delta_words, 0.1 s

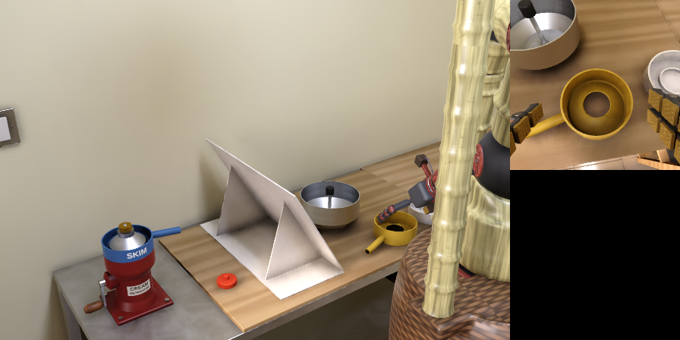R 366 781 1356, -29 74 61, 90 0 43, 132. Camera 1656, -1 43 90, 100 3 0

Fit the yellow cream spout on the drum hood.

R left 4 down 28 away 14 tipaway 0
